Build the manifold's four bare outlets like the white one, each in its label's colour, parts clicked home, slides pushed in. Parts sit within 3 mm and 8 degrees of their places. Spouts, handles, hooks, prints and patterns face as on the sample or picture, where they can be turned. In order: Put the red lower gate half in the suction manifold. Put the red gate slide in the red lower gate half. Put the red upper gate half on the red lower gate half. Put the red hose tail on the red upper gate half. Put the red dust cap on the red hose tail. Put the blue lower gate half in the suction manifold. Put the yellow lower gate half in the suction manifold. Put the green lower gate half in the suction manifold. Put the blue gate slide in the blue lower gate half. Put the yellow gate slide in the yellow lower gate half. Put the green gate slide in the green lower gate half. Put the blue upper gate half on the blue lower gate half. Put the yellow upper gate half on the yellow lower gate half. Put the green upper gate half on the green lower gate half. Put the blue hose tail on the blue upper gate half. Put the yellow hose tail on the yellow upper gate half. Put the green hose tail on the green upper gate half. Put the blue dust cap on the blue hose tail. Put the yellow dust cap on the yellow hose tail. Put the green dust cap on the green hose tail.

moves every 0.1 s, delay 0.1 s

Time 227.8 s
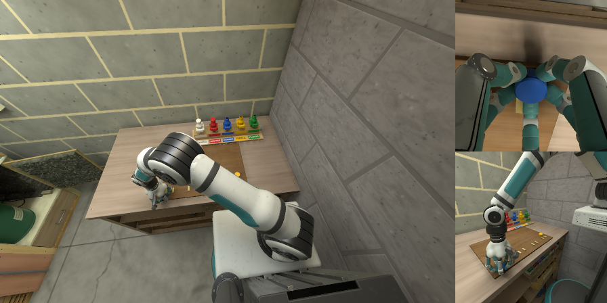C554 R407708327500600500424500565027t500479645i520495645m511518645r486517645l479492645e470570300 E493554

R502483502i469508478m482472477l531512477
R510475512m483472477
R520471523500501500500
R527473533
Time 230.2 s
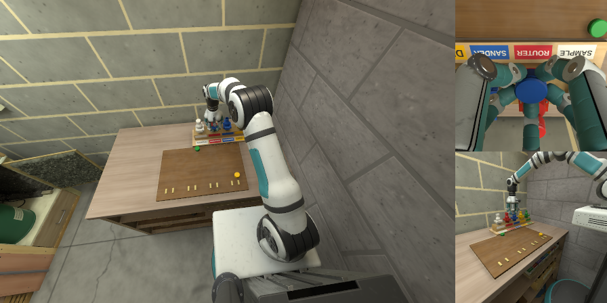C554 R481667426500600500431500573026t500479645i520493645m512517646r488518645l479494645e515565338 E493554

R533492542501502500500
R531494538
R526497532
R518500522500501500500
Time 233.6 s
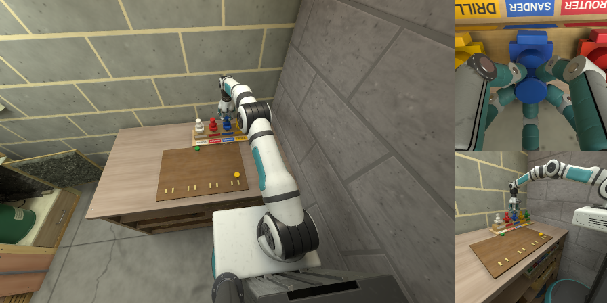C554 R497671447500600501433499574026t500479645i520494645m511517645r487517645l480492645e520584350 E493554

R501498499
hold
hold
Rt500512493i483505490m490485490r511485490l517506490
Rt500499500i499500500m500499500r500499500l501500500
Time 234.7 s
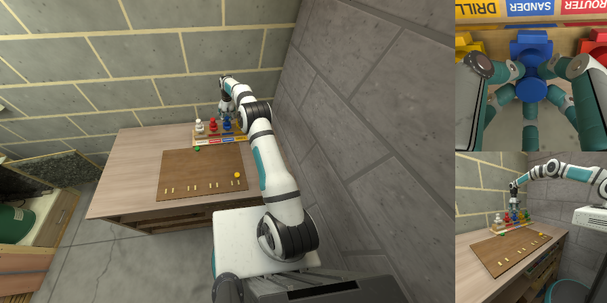C554 R497671447500600501433499574032t500476645i523493645m513520646r485519645l477491645e521584350 E493554

Rt500498500i502499500m501502500r499502500
Rl499500501
Rt500499501i502499501m502502501r499502501l499500501
Rt500498501i502499501m502502501r499502501l498500501
R501495499t500498501i502499501m502501501r499502501
R501488499i502499501
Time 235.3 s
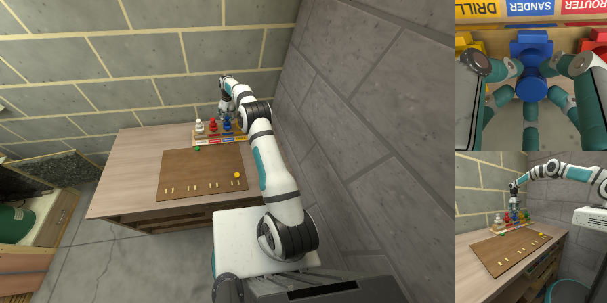C554 R497671447500600501433499574039t500472646i526492646m515523646r484522646l474491646e521583350 E493554

R502482492l499500501
R504478481500499500500
R506482470m501500500
R509494460500498500500
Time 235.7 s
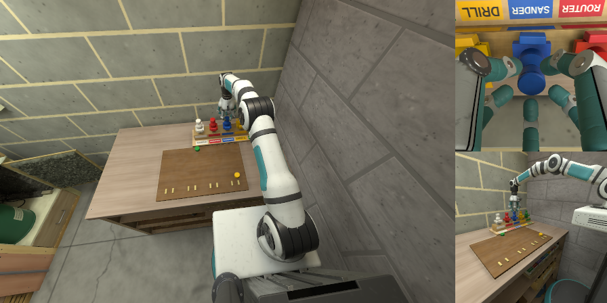C554 R498664442500600502433499574040t500472646i527491646m516523647r483523646l472491647e522570344 E493554

R510505454
R510511452499498500500
R510514451499498500500
R510515451499498500500
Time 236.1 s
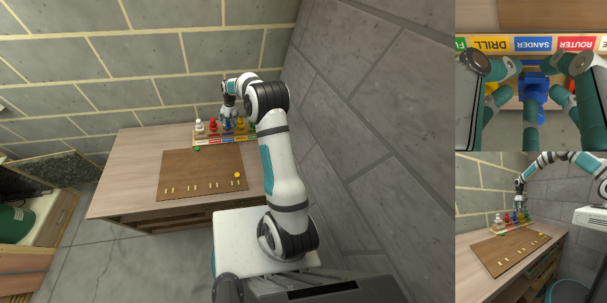C554 R501667422500600501430499572041t500472646i527491646m517523647r483523646l472491647e524554333 E493554

R510516451499498500500
R510517452499498500500
R510518453499498500500
R509519453500498500500
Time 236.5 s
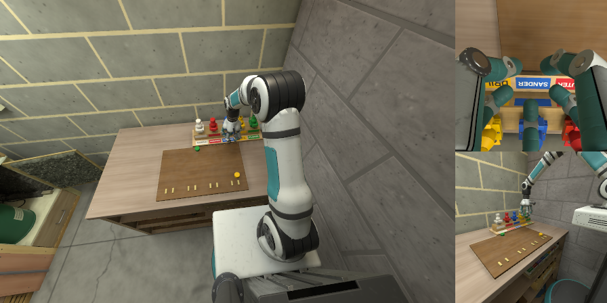C554 R505674401500600501428499570041t500472646i527491646m517523647r483523646l472491647e526546324 E493554

R509520453500498500500
R509521453499498500500
R509522454499498500500
R509522455
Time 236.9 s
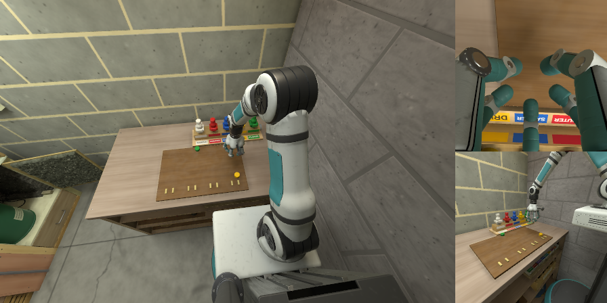C554 R509684381500600501426500567041t500472646i527491646m517523647r483523646l472491647e526541319 E493554

R509522458500498500500
R508521464
R506519472499499500500
R504515482499499500500
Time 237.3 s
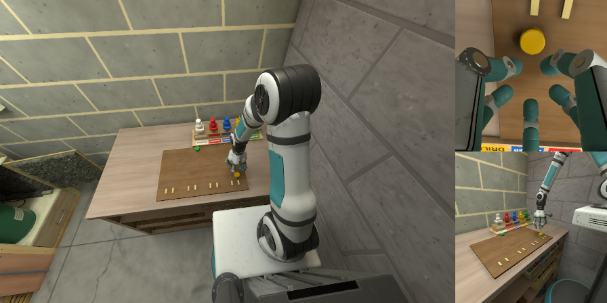C554 R512694364500600501425500566041t500472646i527491646m517523647r483523646l472491647e525541319 E493554

R503509491
R502504496
hold
hold
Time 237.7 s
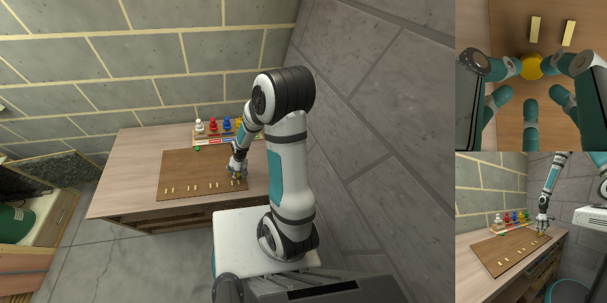C554 R513698360500600500424500565041t500472646i527491646m517523647r483523646l472491647e525542320 E493554

R501510500
R501520501
R501523501
R501520499
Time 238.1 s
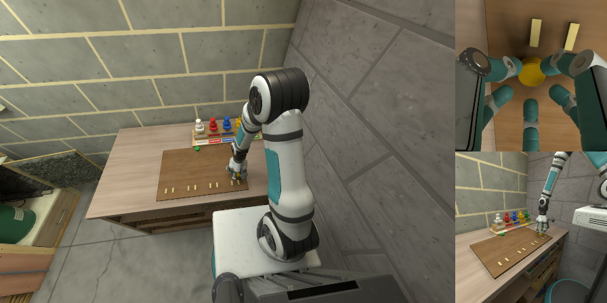C554 R513704361500600500424500565041t500472646i527491646m517523647r483523646l472491647e523547326 E493554

R501511498
R501503499
hold
hold
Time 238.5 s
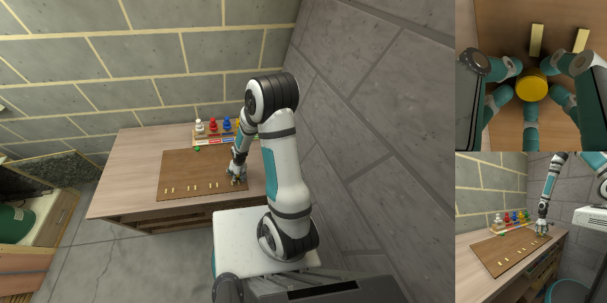C554 R513708360500600500424500565041t500472646i527491646m517523647r483523646l472491647e523550328 E493554

Rt500501500i499500500m499499500r501500500l502501500
Rt500504500i496501500m497496500r503497500l505502500
hold
Rt500504500i496501500m497496500r502497500l505501499
Rt500504501i496501501m497496500r502496501l506501500
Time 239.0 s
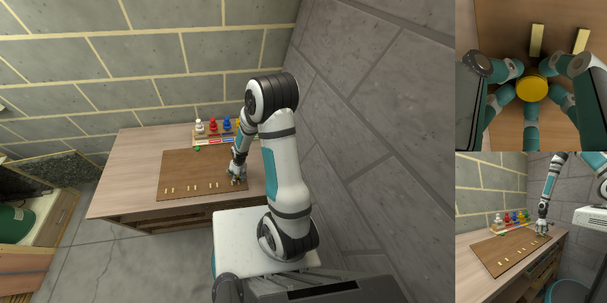C554 R513708360500600500424500565034t500475646i524492646m515520647r485520646l477493647e523550328 E493554

Rt500504500i496502500m499500500r502497500l505501500
Rt500499500i500500499r503496500l500500499
Rt500509495i487504493m491488493r508489493l514504492
Rt500519489i474508484m483476483r516479484l526508483
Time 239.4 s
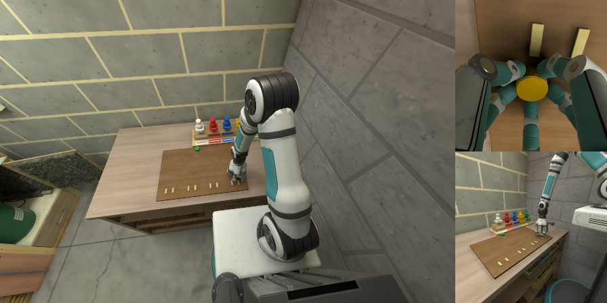C554 R513708361500600500424500565031t500476647i523493647m514520647r487519647l478493647e523550328 E493554

Rt500521489i472509483m483476482r516478483l527509483
R501497500t500518490i475509484m485478484r514481485l524508485
R501491499i475508485
R501483500t500518490r513480485l524506485
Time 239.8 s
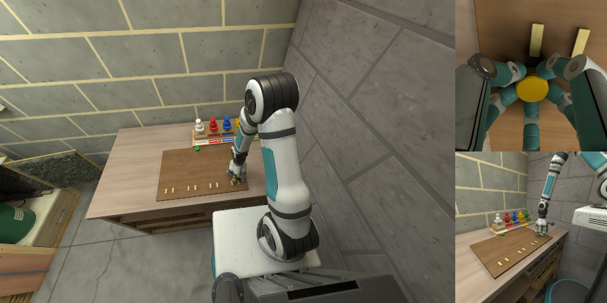C554 R513707361500600500424500565027t500478646i522493646m514517646r488517646l480494646e523548327 E493554

R502472507i474509484m483478484l525506485
R503464515
R503462526500501501500t500519489i473511483m482478482r513478484l526506484
R504464536t500521488i472511481m481477481r514477483l528506482
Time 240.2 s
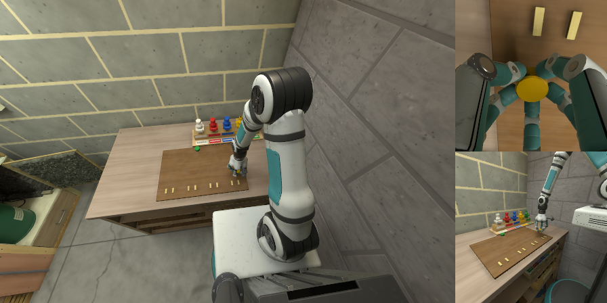C554 R513695366500600500424500565027t500478646i521492646m514517646r489517645l480494646e527541319 E493554

R505469542500501500500t500522487i470512479m480475479r515475481l530507480
R505472545t500523486m480474478r516475480
R505475546500501500500i469512478m479474478l531508479
R505477547500502500500m479474477r517474479l531508478
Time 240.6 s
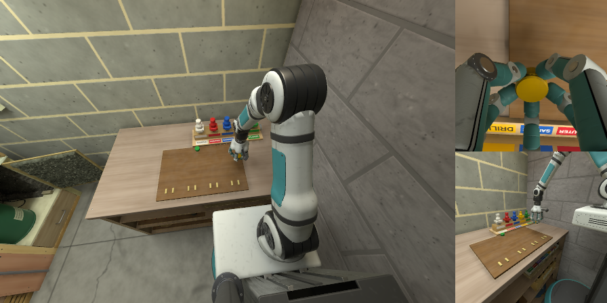C554 R515681385500600500425500566027t500478646i521492646m513517646r489517645l480494646e530542320 E493554

R505480548t500524486i468512477m479473477l532508478
R505481549501501500500t500524485i467512476m479473476r517473478l533508477
R506483549501501500500
R505484549500501500500
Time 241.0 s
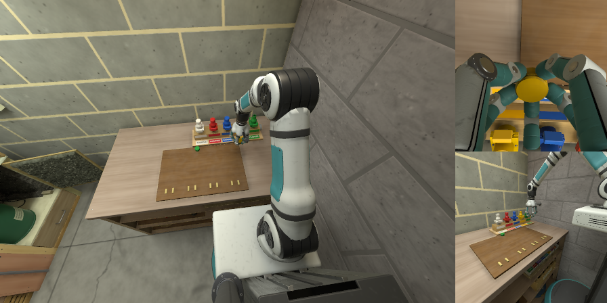C554 R517673406500600500427500568027t500478646i521492646m513517646r489517645l480494646e531548328 E493554

R505485550500502500500
R506486550
R506488550501501500500
R505490550501501500500
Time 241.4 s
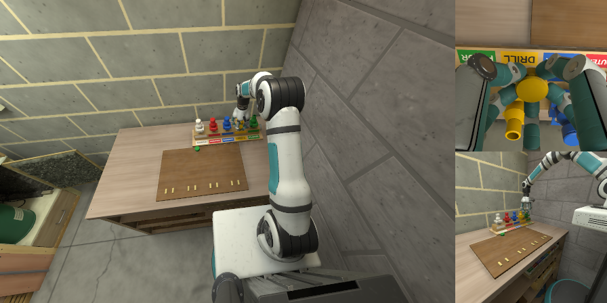C554 R519667429500600499428500570026t500478646i521492646m513517646r488517645l480494646e531561340 E493554

R505493546501501500500
R504496539501501500500
R503500526
R502503514
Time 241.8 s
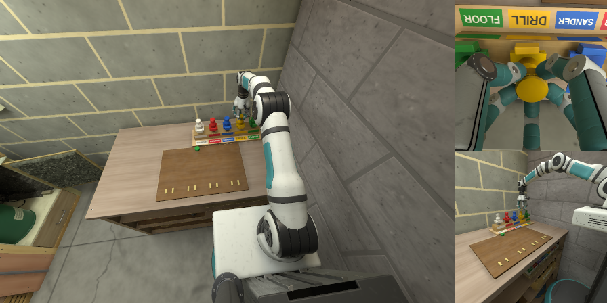C554 R520665447500600499429501571026t500478646i521492646m513517646r488517645l480494646e531579350 E493554

R501502506i468513476m478473476r516472478l533507477
hold
R501499499
hold
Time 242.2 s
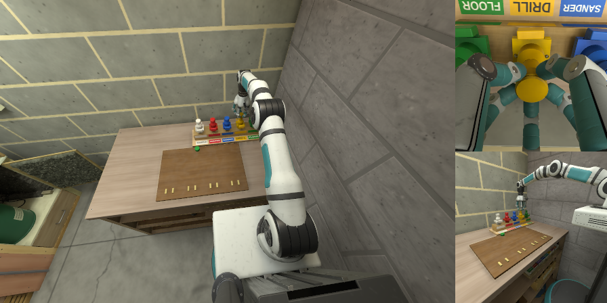C554 R521666450500600500429500571027t500478646i521493646m512517646r488516645l480493646e531582351 E493554

hold
Ri467510476m481471475r519474477l532510477
hold
R501499498t500520489i472505483m487475483r517481484l525511484
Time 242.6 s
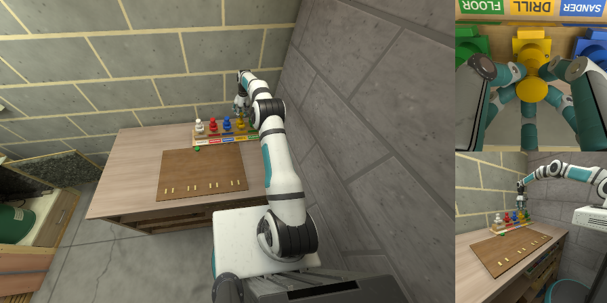C554 R521666450500600500429500571026t500478646i522496646m510519646r486515645l481491646e531582351 E493554

Rt500518490i475504485m489477485r515483486l522511486
hold
Rl523509486
hold
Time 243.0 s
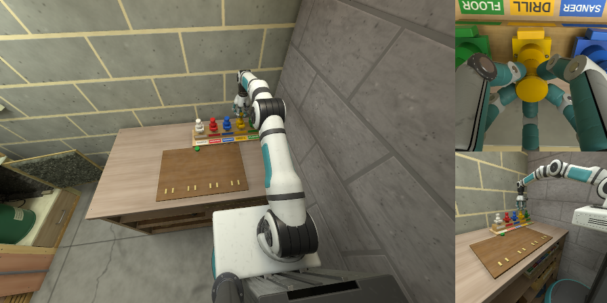C554 R521666450500600500429500571027t500478646i521492646m514517646r488517645l480494646e531581351 E493554

R501500499i474509484m484479484r512480486l525506485
R501501499t500519489i474510483m483478483r512479485
R501504500499500500500
R501508500l526506484
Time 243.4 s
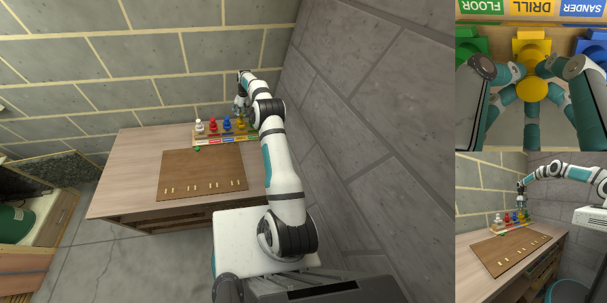C554 R521666450500600500429500571027t500478646i521492646m514517646r489517645l480494646e531583352 E493554

R501509499t501520489i473510483r513478485
R501508498t501521488i472510482m483477482r513478484l527506483
R501505498i472510481r514477483l528506482
Rt501522487i471511481m482476481
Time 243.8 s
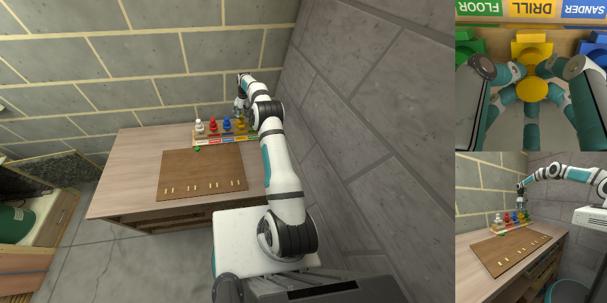C554 R521671450500600499429501571027t500478646i521492646m514517646r488517645l480494646e531585352 E493554

R501499499t501522487i471511480r514476482l529507481
Rm481475480
Rt501523486i470511479m481475479r515475481l530507480
R501501499t501524485i469511478m481474478r515474480l531507479
R501505499t501524485i468512477m480473478r516474480
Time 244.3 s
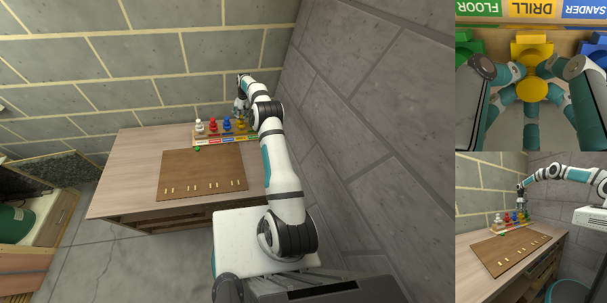C554 R521671451500600499429501571026t500478646i521492646m513517646r488517645l480493646e531585352 E493554

R501509498t501525484i467512476m480472476r517473478l533508477
R501513498t501525484
R501515499t501525484
R501517498t500524485m479472476r519473477l532511476
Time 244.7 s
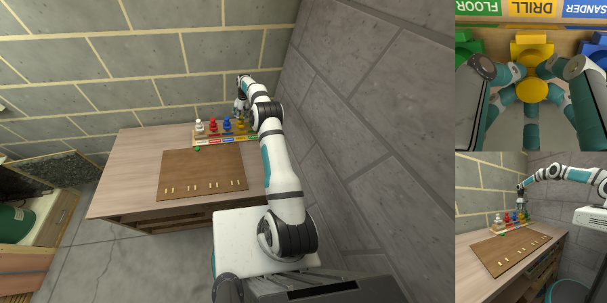C554 R520672452500600500429500571026t500478645i521492645m513517646r488517645l480493645e531586354 E493554

R501518498
hold
R501515498
R501509498
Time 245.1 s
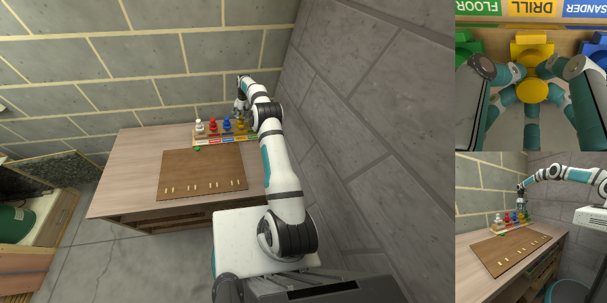C554 R520672452500600500429500571026t500479645i521492645m514517646r489517645l480494645e531586354 E493554

R501504498
R501500498
R501498498
hold
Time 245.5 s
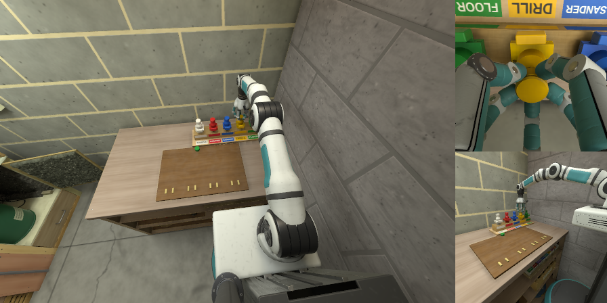C554 R521671451500600499429501571026t500479645i521492646m514517646r489517645l480495645e531585352 E493554

hold
hold
hold
R501498498
hold
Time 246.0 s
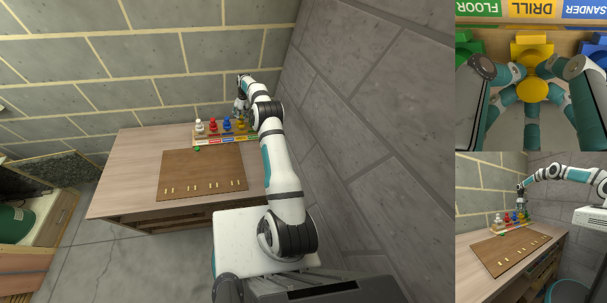C554 R521671450500600499429501571026t500479645i521492646m514517646r489517645l480495645e531585352 E493554

hold
Rt500513494i482506490m488485490r510485490l518505490
Rt500499500i499500500m500499500r500499500l501500500
Ri501500500m500501500r499500500l499500500
hold
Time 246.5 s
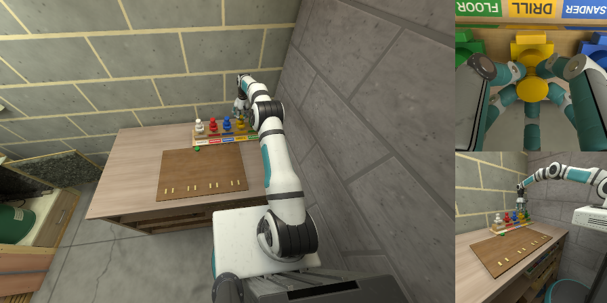C554 R521671450500600499429501571031t500477646i523491646m515519647r487519646l478494646e531584352 E493554

Rt500500499i500500499m500500499r500500499
Rt500499499i500500499l500499499
Rt500498499i502500499m501501499r499501499l499499499
Rt500498500
R501498499t500499500m501501500
hold
R501495499r500501500l499499500
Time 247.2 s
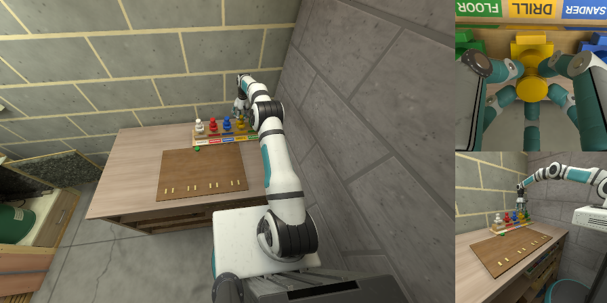C554 R521671450500600499429501571034t500475645i525491645m516520646r486521645l477494645e531585352 E493554

R501488499t500499501i501500501m501502501r498501501l498499501
R495479495500502500500r498501501l498499501
R484473490501504500500t500498501i501500501r498501501l498499501
R472475483501507500500
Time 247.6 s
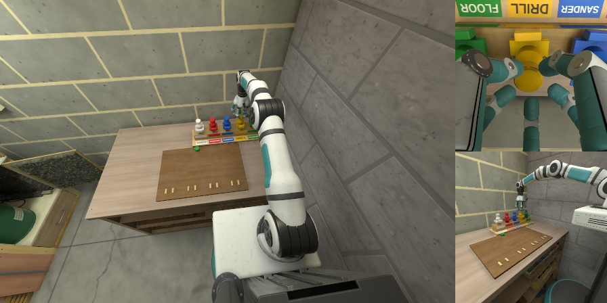C554 R517663449500600499431500573037t500473646i526491646m517521647r485521646l475493646e530579349 E493554

R461484477501509500500m500501500
R455493474501511500500i501500500l499499500
R454499474501511500500r499501500
R454503474501511501500
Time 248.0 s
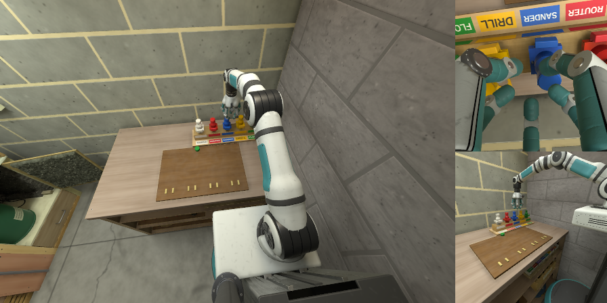C554 R498659439501600501444499583039t500473646i526491646m517522647r484522646l474492646e522568343 E493554

R455506474501511501500
R456508474500511501500
R456512474500511501500
R456515475501510501500
